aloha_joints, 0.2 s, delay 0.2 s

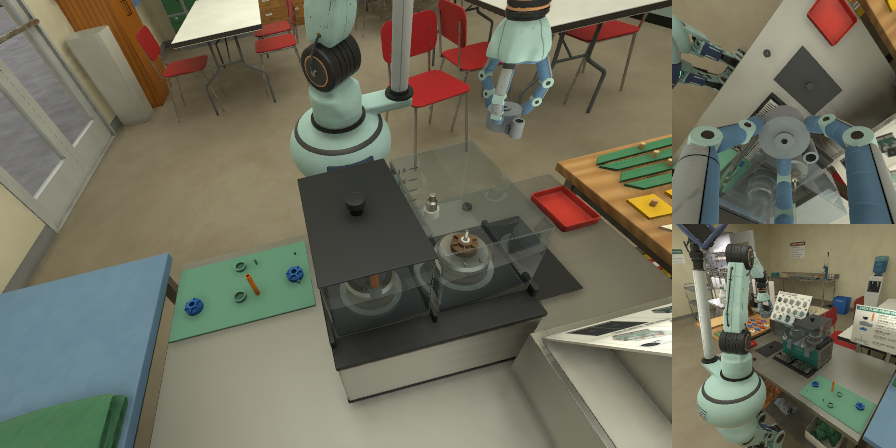R joints -36 8 101 -6 64 26, 360 249 1097, 1 -1 -100, 98 21 1, 51, tips 0 -33 146, 30 17 146, -29 17 146. Torso joints 269. Base. Camera 868 -132 1418, -71 5 -70, 21 97 -15
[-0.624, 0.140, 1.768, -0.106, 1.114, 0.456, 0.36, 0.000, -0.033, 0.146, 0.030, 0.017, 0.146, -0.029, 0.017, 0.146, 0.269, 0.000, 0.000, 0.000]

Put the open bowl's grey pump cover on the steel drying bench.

[-0.768, 0.235, 1.952, -0.138, 0.852, 0.643, 0.26, 0.000, -0.018, 0.141, 0.010, 0.006, 0.139, -0.010, 0.006, 0.139, 0.269, 0.000, 0.000, 0.000]
